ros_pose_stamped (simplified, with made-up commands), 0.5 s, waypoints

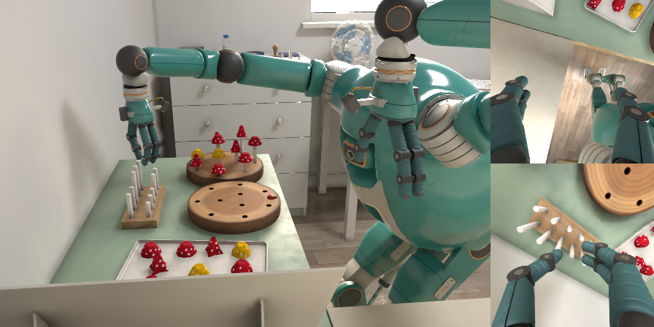R 665 -147 158, -1 0 -100, -47 88 0, 28, tips 0 -23 146, 12 22 147, -12 22 147. L 296 325 263, 0 0 -100, 0 -100 0, 126, tips 0 75 145, 12 -74 147, -12 -74 147. Base. Camera 677 874 528, -24 -90 -37, -96 27 -1
right_pose: {position: {x: 0.6647, y: -0.1468, z: 0.1585}, orientation: {x: 0.242, y: -0.970, z: -0.001, w: 0.005}}
right_gripper: {position: 0.0280}
right_thumb: {thumb_x: 0.0000, thumb_y: -0.0232, thumb_z: 0.1455}
right_index: {index_x: 0.0115, index_y: 0.0219, index_z: 0.1466}
right_middle: {middle_x: -0.0115, middle_y: 0.0219, middle_z: 0.1466}
left_pose: {position: {x: 0.2956, y: 0.3253, z: 0.2627}, orientation: {x: -1.000, y: 0.000, z: -0.001, w: 0.000}}
left_gripper: {position: 0.1261}
left_thumb: {thumb_x: 0.0000, thumb_y: 0.0751, thumb_z: 0.1455}
left_index: {index_x: 0.0115, index_y: -0.0741, index_z: 0.1465}
left_middle: {middle_x: -0.0115, middle_y: -0.0741, middle_z: 0.1465}
base: {forward: 0.0000, left: 0.0000, turn_left: 0.000}

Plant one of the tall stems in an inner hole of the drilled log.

right_pose: {position: {x: 0.6965, y: -0.1684, z: 0.1386}, orientation: {x: 0.256, y: -0.967, z: -0.002, w: 0.004}}
right_gripper: {position: 0.0283}
right_thumb: {thumb_x: 0.0000, thumb_y: -0.0235, thumb_z: 0.1456}
right_index: {index_x: 0.0115, index_y: 0.0222, index_z: 0.1470}
right_middle: {middle_x: -0.0115, middle_y: 0.0222, middle_z: 0.1470}
left_pose: {position: {x: 0.2956, y: 0.3253, z: 0.2626}, orientation: {x: -1.000, y: 0.000, z: 0.000, w: 0.000}}
base: {forward: -0.0001, left: 0.0001, turn_left: 0.000}
